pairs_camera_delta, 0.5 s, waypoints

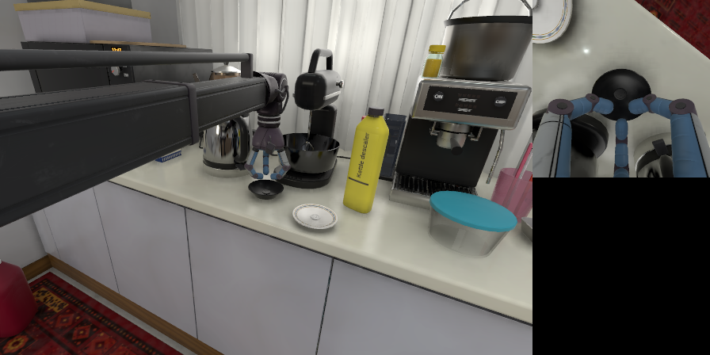R 1 -1 779, -4 91 41, -89 -22 40, 25, tips 0 -21 132, 18 10 132, -17 11 133. Camera 1154, 4 -91 -41

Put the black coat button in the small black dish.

position x=-38 y=+36 z=-80 grip=+36 thumb thumb_x=+0 thumb_y=-18 thumb_z=+7 index index_x=+16 index_y=+9 index_z=+8 middle middle_x=-16 middle_y=+9 middle_z=+8
